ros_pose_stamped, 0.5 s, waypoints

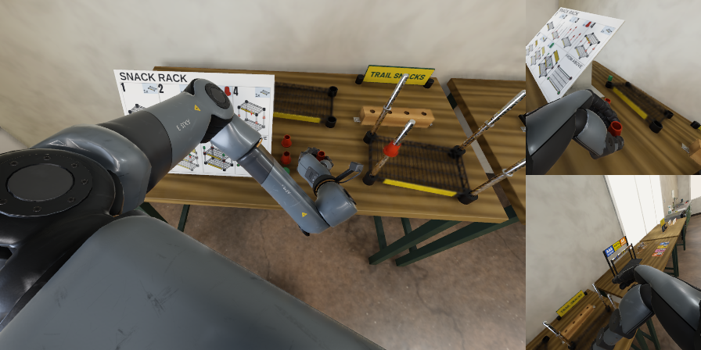R 466 -345 410, 59 61 -53, 72 -69 0, 96, tips 17 -13 122, 29 106 123, 6 107 125, -18 107 121. L 569 81 65, 85 -7 -53, -8 -100 -1, 19, tips 16 -28 123, 25 -62 124, 6 -65 125, -13 -41 57. Base. Camera 111 32 643, 47 25 -85, 47 -88 0
right_pose: {position: {x: 0.4661, y: -0.3447, z: 0.4105}, orientation: {x: -0.806, y: -0.342, z: -0.446, w: 0.188}}
right_gripper: {position: 0.0960}
right_thumb: {thumb_x: 0.0168, thumb_y: -0.0127, thumb_z: 0.1219}
right_index: {index_x: 0.0291, index_y: 0.1060, index_z: 0.1235}
right_middle: {middle_x: 0.0056, middle_y: 0.1070, middle_z: 0.1246}
right_ring: {ring_x: -0.0180, ring_y: 0.1068, ring_z: 0.1211}
left_pose: {position: {x: 0.5688, y: 0.0807, z: 0.0648}, orientation: {x: 0.873, y: -0.038, z: 0.485, w: 0.017}}
left_gripper: {position: 0.0190}
left_thumb: {thumb_x: 0.0165, thumb_y: -0.0279, thumb_z: 0.1231}
left_index: {index_x: 0.0248, index_y: -0.0615, index_z: 0.1243}
left_middle: {middle_x: 0.0056, middle_y: -0.0652, middle_z: 0.1247}
left_ring: {ring_x: -0.0134, ring_y: -0.0413, ring_z: 0.0571}
base: {forward: 0.0000, left: 0.0000, turn_left: 0.000}

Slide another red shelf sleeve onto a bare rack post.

right_pose: {position: {x: 0.4661, y: -0.3444, z: 0.4106}, orientation: {x: -0.806, y: -0.342, z: -0.446, w: 0.187}}
left_pose: {position: {x: 0.6375, y: 0.0539, z: 0.1626}, orientation: {x: 0.846, y: -0.219, z: 0.472, w: 0.116}}
left_gripper: {position: 0.0042}
left_thumb: {thumb_x: 0.0174, thumb_y: -0.0392, thumb_z: 0.1201}
left_index: {index_x: 0.0238, index_y: -0.0545, index_z: 0.1223}
left_middle: {middle_x: 0.0056, middle_y: -0.0597, middle_z: 0.1222}
left_ring: {ring_x: -0.0134, ring_y: -0.0423, ring_z: 0.0564}
